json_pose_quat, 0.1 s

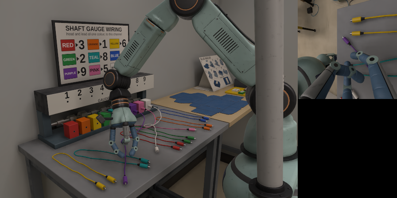R 312 262 920, -43 26 -86, 73 -46 -50, 26, tips 0 28 102, 15 8 146, -15 9 147. Base. Camera -174 737 1295, 62 -74 -27, -77 -64 1
{"arm": {"position": [0.312, 0.262, 0.920], "rotation": [0.225, -0.843, -0.470, 0.131], "gripper": 0.026, "thumb": [0.000, 0.028, 0.102], "index": [0.015, 0.008, 0.146], "middle": [-0.015, 0.009, 0.147]}, "base": [0.000, 0.000, 0.000]}

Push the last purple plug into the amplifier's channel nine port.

{"arm": {"position": [0.305, 0.280, 0.901], "rotation": [0.234, -0.874, -0.411, 0.111], "middle": [-0.016, 0.008, 0.147]}}
